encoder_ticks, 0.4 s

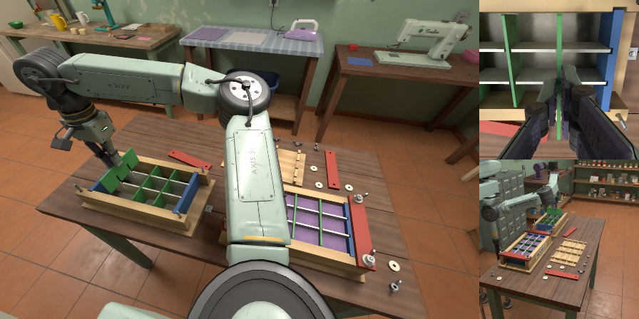R joints -12 107 -82 93 -73 98 -73, 484 454 154, 0 -1 -100, -1 100 -1, 3. Torso joints 618. Base. Camera 232 21 547, 65 18 -74, 27 -96 0
1912,3261,1118,3103,1220,3157,1213,3,618,0,0,2048

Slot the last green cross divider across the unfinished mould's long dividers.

1914,3252,1110,3111,1211,3148,1216,0,618,0,0,2048
